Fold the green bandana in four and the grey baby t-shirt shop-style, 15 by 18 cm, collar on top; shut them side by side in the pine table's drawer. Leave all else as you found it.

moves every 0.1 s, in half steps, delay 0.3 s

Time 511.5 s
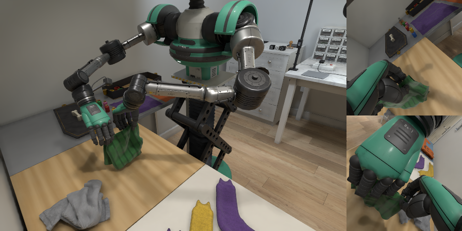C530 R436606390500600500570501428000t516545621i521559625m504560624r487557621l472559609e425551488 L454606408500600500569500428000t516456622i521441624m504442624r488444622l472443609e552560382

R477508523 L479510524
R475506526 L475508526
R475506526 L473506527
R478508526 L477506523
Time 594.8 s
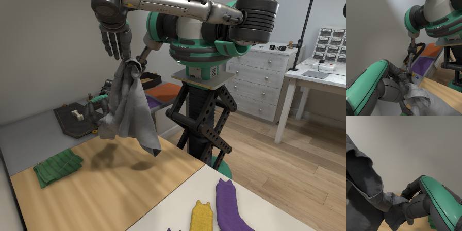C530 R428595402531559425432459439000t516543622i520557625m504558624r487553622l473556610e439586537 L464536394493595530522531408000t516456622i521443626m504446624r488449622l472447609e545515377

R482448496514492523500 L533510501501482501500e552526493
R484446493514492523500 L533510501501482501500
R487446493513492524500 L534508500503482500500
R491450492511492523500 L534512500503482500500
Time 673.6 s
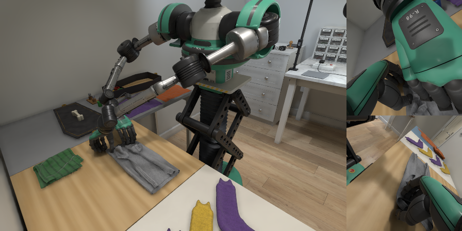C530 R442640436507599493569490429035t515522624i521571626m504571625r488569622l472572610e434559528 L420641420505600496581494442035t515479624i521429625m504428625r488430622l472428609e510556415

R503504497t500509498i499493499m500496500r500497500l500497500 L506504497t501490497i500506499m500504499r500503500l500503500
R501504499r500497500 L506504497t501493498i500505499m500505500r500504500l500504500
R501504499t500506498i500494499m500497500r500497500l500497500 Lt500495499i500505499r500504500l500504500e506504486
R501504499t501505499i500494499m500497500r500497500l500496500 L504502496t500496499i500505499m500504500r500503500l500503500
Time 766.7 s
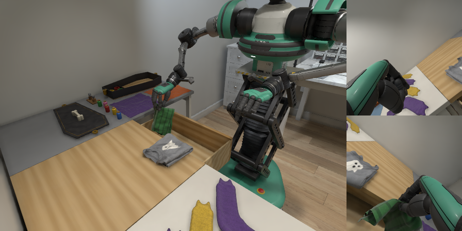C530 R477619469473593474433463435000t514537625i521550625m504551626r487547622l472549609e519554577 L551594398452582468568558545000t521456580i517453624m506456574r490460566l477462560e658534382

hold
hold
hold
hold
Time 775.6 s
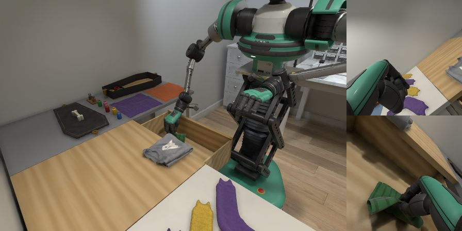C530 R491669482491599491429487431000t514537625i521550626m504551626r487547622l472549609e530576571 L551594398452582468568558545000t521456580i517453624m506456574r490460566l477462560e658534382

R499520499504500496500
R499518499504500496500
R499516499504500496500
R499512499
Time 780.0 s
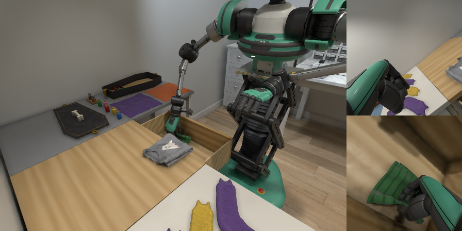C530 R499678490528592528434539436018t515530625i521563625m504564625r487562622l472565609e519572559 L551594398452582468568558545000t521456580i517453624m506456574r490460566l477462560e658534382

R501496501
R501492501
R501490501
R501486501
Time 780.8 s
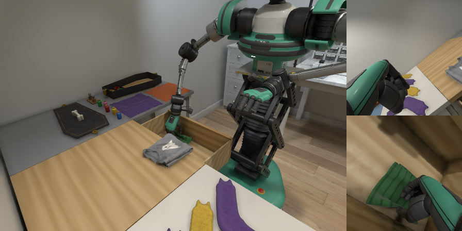C530 R499675491528592528434539436022t515528625i521565625m504565625r488566622l472568609e519571560 L551594398452582468568558545000t521456580i517453624m506456574r490460566l477462560e658534382

R499474499497500503500
R500474497497500503500
R497474497497500503500
R499478499497500503500
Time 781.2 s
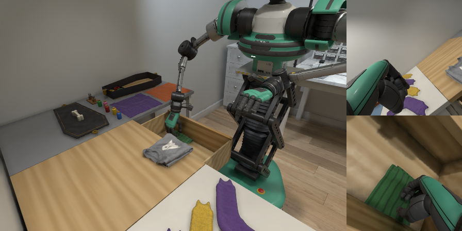C530 R499671490527593526434537435022t515528625i521565625m504565625r488566622l472568609e518569562 L551594398452582468568558545000t521456580i517453624m506456574r490460566l477462560e658534382

R499482499497500503500
R499490499
hold
hold
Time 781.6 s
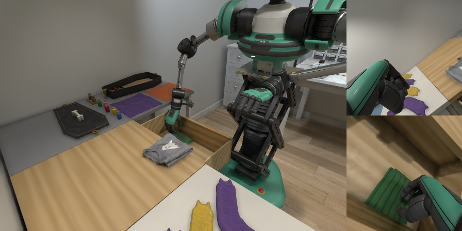C530 R499666490525594524433535435022t515528625i521565625m504565625r488566622l472568609e517566565 L551594398452582468568558545000t521456580i517453624m506456574r490460566l477462560e658534382

hold
R500492497497500503500t500498500i500502500m500502500r500503500l500502500e496490501
R501482493493500507500t500492500i500508500m500508500r500508500l500508500
R503472486489500512500t500487500i500513500m500513500r500511500l500513500
R505468483486500514500t500485500i500515500m500515500r500515500l501512500
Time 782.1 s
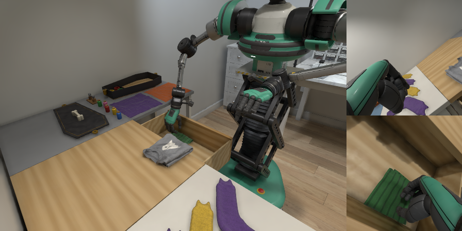C530 R498666490525594524433534434022t515528625i521565625m504565625r488566622l472568609e517566565 L551594398452582468568558545000t521456580i517453624m506456574r490460566l477462560e658534382

R507460476482500519500
R506456470479500522500l500506500
R509458467478498523500
R509462464478498523500
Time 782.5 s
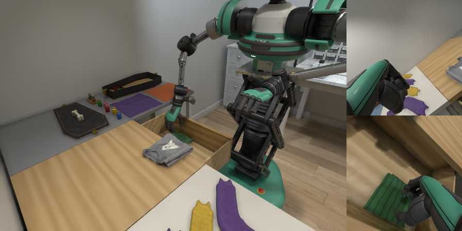C530 R499661487518597517430525433047t515516625i521578626m504578626r488578622l472580610e517563568 L551594398452582468568558545000t521456580i517453624m506456574r490460566l477462560e658534382

R512466462479500522500
R512466459478500523500
R516468457478500523500
R519468452478500523500
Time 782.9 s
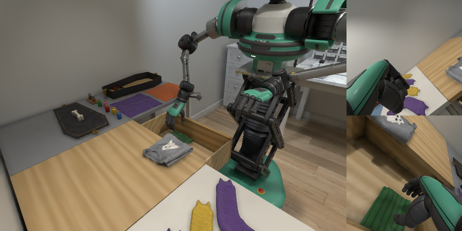C530 R499653480502600503429504430057t515511625i521583625m504583625r488584622l472586610e519562571 L551594398452582468568558545000t521456580i517453624m506456574r490460566l477462560e658534382

R522470449478500523500
R522474446478500523500
R522478446478498523500e521542481
R520480444478498523500e522542477
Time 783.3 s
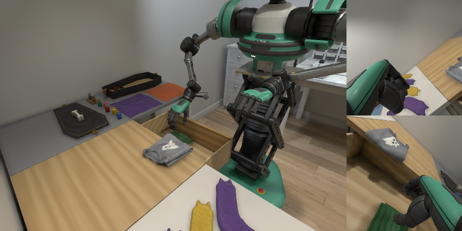C530 R502646471487598487430482431057t515511625i521583625m504583625r488584622l472586610e522567572 L551594398452582468568558545000t521456580i517453624m506456574r490460566l477462560e658534382

R517486444478500523500
R516490443478500523500
R513496446479500522500
R510500446481500520500
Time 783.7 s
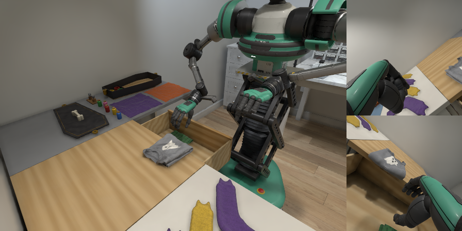C530 R505641459472592473434461436057t515511625i521583625m504583625r488584622l472586610e527575568 L552594398452582468568557545000t521456580i517453624m506456574r490460566l477462560e658534382

R505502446479500519500
R503502445482498519500
R503502450483498517500
R502502458485500516500
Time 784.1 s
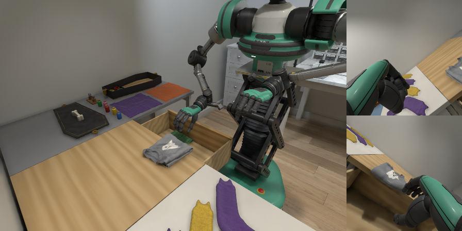C530 R507639448458582460441442443057t515511625i521583625m504583625r488584622l472586610e533584561 L552594398452582468568558545000t521456580i517453624m506456574r490460566l477462560e658534382

R499502469489500512500
R498500476492500509500
R498500487
hold
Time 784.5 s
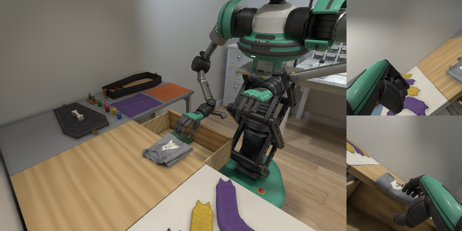C530 R507639437449571451449429451057t515511625i521583625m504583625r488584622l472586610e538591552 L551594398452582468568558545000t521456580i517453624m506456574r490460566l477462560e658534382

hold
hold
R494504494
R488508489
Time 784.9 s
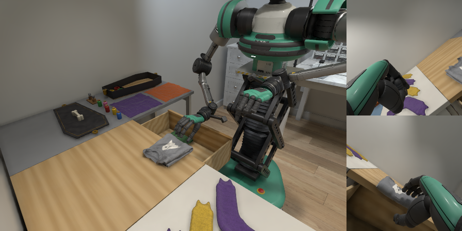C530 R507639434447567448452426453057t515511625i521583625m504583625r488584622l472586610e539592549 L551594398452582468568558545000t521456580i517453624m506456574r490460566l477462560e658534382

R484510485
R486508486
R484504485
R484502485
R484500485
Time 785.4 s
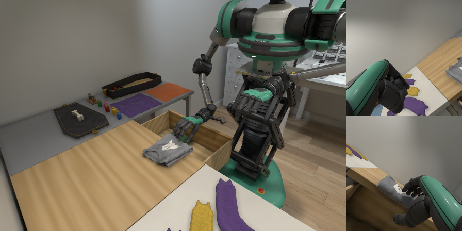C530 R505641432447567448452426453057t515511625i521583625m504583625r488584622l472586610e539592547 L551594398452582468568558545000t521456580i517453624m506456574r490460566l477462560e658534382

R484500485t500504500i500497500m500497500r500497500l500499500
R488500489t500506500i500495500m500495500r500495500l500493500
R494502494t500508500i500493500m500493500r500493500l500489500
Rt500510500i500489500m500489500r500489500l500490499
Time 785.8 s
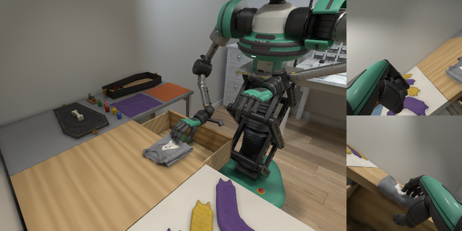C530 R502642429447567448452426453057t515511625i521583625m504583625r488584622l472586610e538593544 L551594398452582468568558545000t521456580i517453624m506456574r490460566l477462560e658534382

R499500499t500503500i500498500m500499500r500494500l500496499
R497500497t500510498i500495499m500497499r500494500l500496500
Rt500502500i500496500m500495500r500496500l500496500
R497500497t500507500i500489500m500488500r500491500l500491500
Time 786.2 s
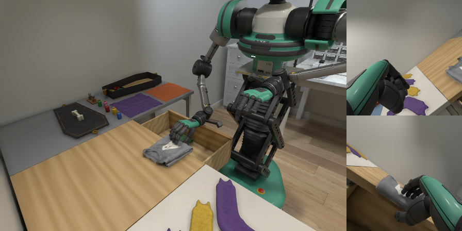C530 R500642427447567448452426453041t515519625i521575626m504575626r488576622l472575609e538593542 L551594398452582468568558545000t521456580i517453624m506456574r490460566l477462560e658534382

Rt500509500i500489500m500488500r500494500l500492500
R499500499t500504500i500495500m500494500r500494500
R499500499t500503500i500495500m500494500r500494500l500495500
Rt500503500i500495500m500494500r500494500l500495500
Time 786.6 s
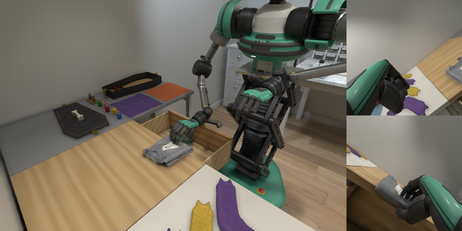C530 R500642427447567448452426453028t515525624i521568625m504568626r488568622l472569609e538593541 L551594398452582468568558545000t521456580i517453624m506456574r490460566l477462560e658534382

Rr500493499l500495500
Rt500504500i500494500m500494499r500493499l501495500
Rt500504500i500495500m500493499r500493499l501495500
R499502501t500505500i500494500r500494500l500495500
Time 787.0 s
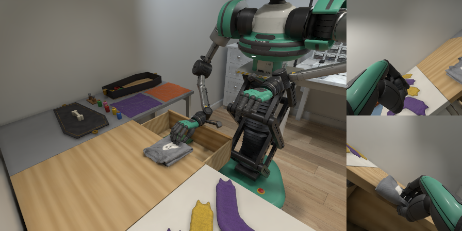C530 R500642427447567448452425453013t515531624i521559626m504560626r487561622l472561609e538593541 L552594398452582468568558545000t521456580i517453624m506456574r490460566l477462560e658534382

Rt500505500i500493499m500493499r500493499l500495500
Rt500506500i500492498m500498499r501493499l500495500
Rt500508499r501493499l500495500
Rt500507498i499495498m500496498r501497499
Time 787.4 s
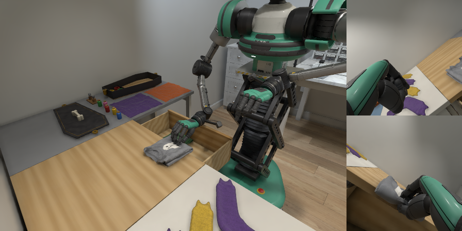C530 R499641426446566448453425453005t515535625i521554626m504555626r487555623l472555609e538593541 L552594398452582468568558545000t521456580i517453624m506456574r490460566l477462560e658534382

Rt501515495i499491497m500493498r501495498
Rt502522492i498487495m501491497r501494497
Rt503526490i498484494m501491496
Rm501491496
